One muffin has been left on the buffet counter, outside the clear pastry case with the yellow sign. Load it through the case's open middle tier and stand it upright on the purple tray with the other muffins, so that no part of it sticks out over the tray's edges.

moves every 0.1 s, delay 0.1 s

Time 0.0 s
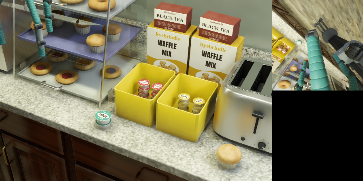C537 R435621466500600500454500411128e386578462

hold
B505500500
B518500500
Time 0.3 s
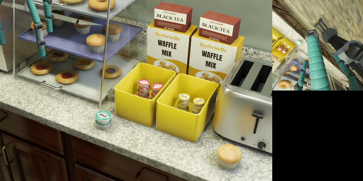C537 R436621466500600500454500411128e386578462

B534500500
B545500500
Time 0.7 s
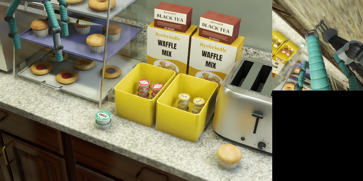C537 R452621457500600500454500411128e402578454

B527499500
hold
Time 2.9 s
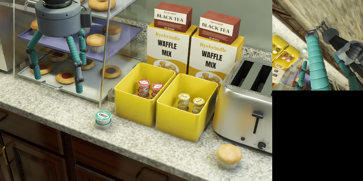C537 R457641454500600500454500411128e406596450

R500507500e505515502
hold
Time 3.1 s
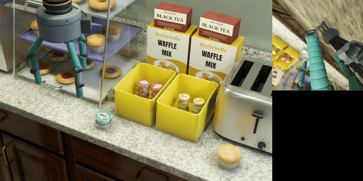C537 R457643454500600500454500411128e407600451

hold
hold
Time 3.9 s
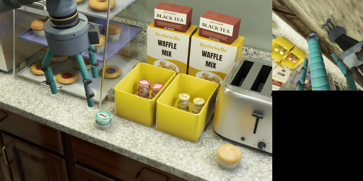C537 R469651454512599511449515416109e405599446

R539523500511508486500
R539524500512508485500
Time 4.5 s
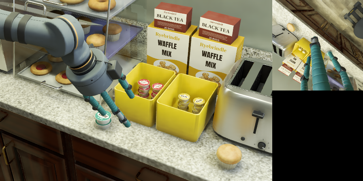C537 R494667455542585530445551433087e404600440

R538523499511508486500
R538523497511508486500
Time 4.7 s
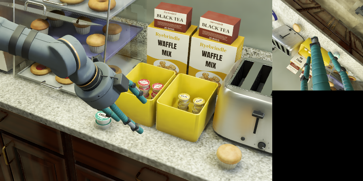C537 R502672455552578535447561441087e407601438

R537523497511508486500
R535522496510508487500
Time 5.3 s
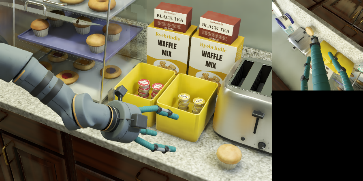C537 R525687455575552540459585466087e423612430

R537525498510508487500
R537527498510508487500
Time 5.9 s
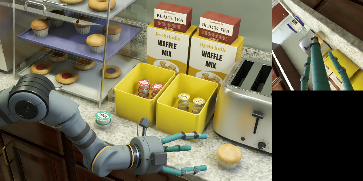C537 R547704455590523536479597490087e444640430

R514515503503504495500
R508509501502502497500
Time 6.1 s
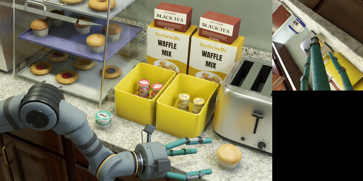C537 R550708456592519534483598493087e447646432

R503504500
hold
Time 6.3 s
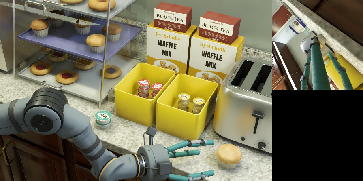C537 R551709456592518534483598494087e447648432

hold
hold
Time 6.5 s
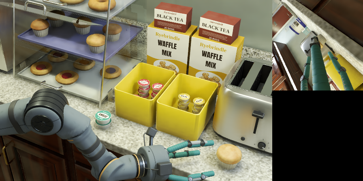C537 R551709456592518534483598494087e447648432

R508503504
R516507508
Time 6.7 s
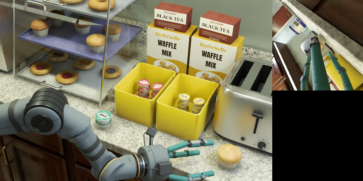C537 R552709456592517534484598494087e448649433

R522509511
R524508510
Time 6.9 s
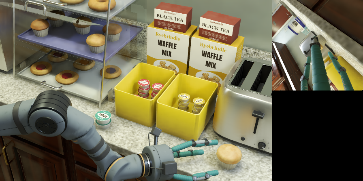C537 R557711459592518534483598494087e450653435

R523507509
R523506508
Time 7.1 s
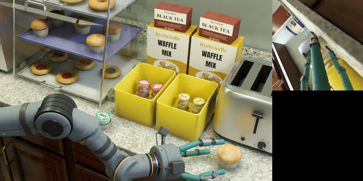C537 R562713461592517534484598494087e453657437

R523506508
R521505507
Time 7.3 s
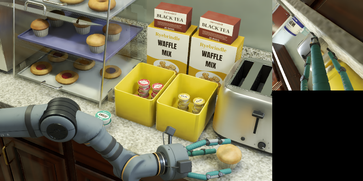C537 R567714463592517535484598494087e455662439

R516504505
R511503503500501500470
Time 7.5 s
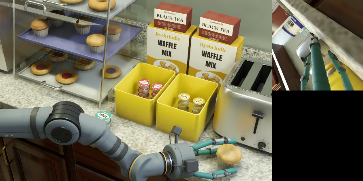C537 R571715465592518534483598494087e456665441

R506503501
R502503501
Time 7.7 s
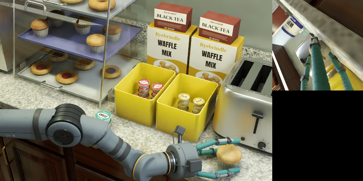C537 R572715465592518534483598494080e456667441

R500502499
hold
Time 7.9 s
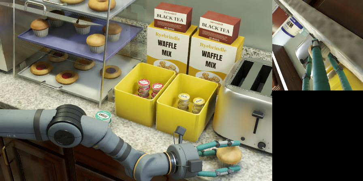C537 R572716465592518534483598494063e456668442

hold
R500500501500500500497
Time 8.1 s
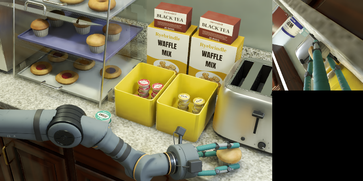C537 R572716465592518534483598494058e456668442

hold
hold
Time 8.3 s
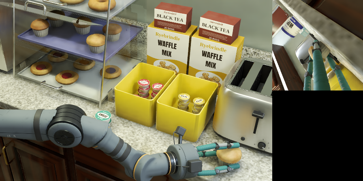C537 R572716465592518534483598494055e456668442

hold
hold
R500491500
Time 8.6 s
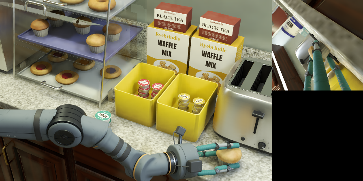C537 R572716465592518534483598494055e456668442

R499480500
R494471502
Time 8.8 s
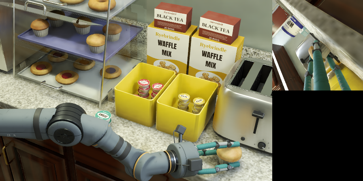C537 R572712465593518534483598494055e456664442

R490467505
R486468509
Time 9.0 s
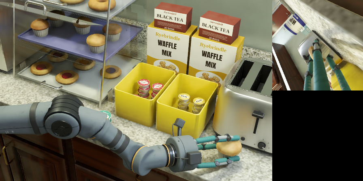C537 R570705466593517533483598494055e455656442

R483474510
R483480510
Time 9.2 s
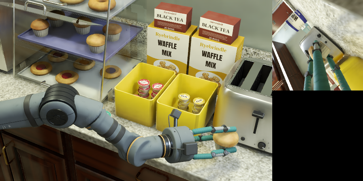C537 R566699468593518533483598494055e452648443

R486485508
R492492505
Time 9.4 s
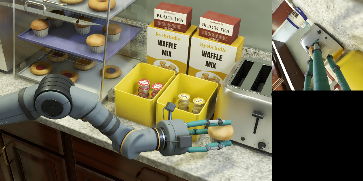C537 R563695470593518533483598494055e450643443

hold
hold
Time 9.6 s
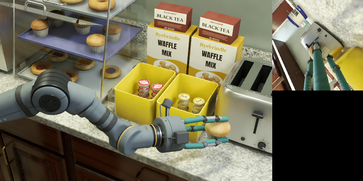C537 R562695470593518534483598494055e450642443

hold
R500499500
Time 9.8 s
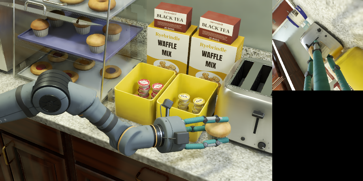C537 R562695470592518534483598494055e450642443

R495496501500499500500
R484491504500497500500
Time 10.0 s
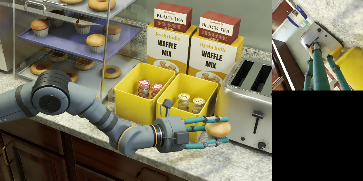C537 R561694470592518534483598494055e449642443

R472486507500495500500
R463481510500494500500
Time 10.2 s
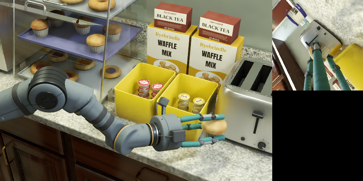C537 R556691472591518537484598494055e446637442

R458479512500493500500
R454479514500491500500e471472490
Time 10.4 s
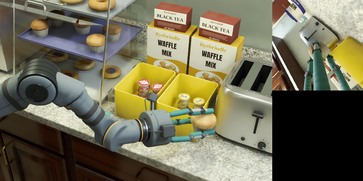C537 R546687474589518541484598493055e441630441

R453480516500490500500e470475490
R452482517500490500500
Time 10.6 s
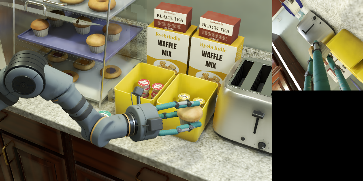C537 R536682477587518547485598492055e434624439

R452485520500490500500
R452486522500490500500
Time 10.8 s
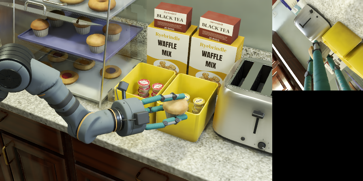C537 R525679481583518552485598490055e428619438

R452488523500490500500
R452490524500489500500
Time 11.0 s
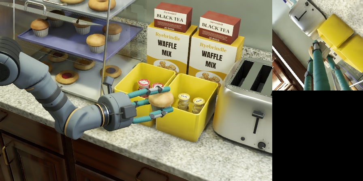C537 R515676485580518558486598489055e422614438

R452492525501489500500
R453495527501489500500
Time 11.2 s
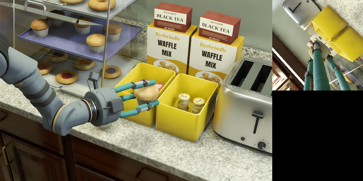C537 R504674490575518564487598489055e417611438

R453496528500489500500
R453497528500489500500
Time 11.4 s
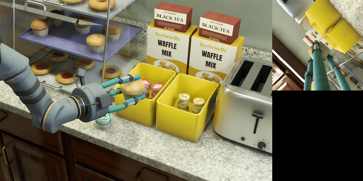C537 R494673496570518569488598488055e413609439

R453498528500490500500
R453498528500489500500e479495502
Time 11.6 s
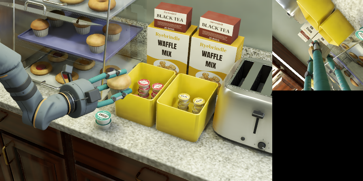C537 R483673502565518574488598487055e409607440

R453497529500489500500e475500500
R452497528500489500500e476501501
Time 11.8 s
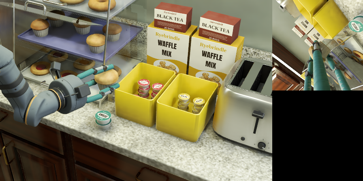C537 R473672508560518578490598486055e403607440

R452497528500489500500e476499501
R453498528500489501500e474499502
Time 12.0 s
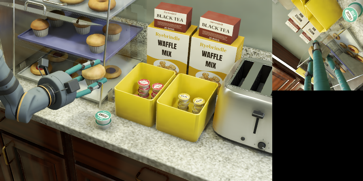C537 R462671513554518583491598485055e398606440

R453498529500489501500e477501504
R453498529500490500500e480498507
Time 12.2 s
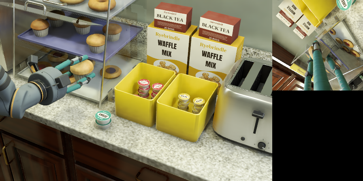C537 R452671519547518586491598484055e392606441

R455498532500490500500e482500509
R459498535501491500500e485500512
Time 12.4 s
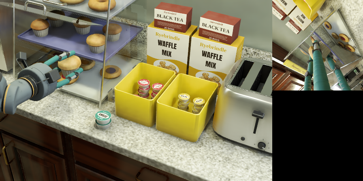C537 R442670526541518589493598484055e388606443

R463498536500492500500e490500515
R468499535500492500500e494500515
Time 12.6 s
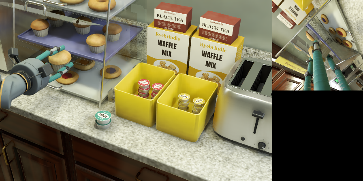C537 R434670534536518592494598484055e385606446

R474499533500494500500
R480500529500496500500
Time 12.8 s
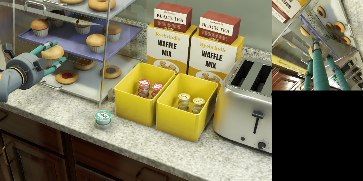C537 R428670541532518593494598483055e384606450

R485500523500497500500
R490499517500497500500
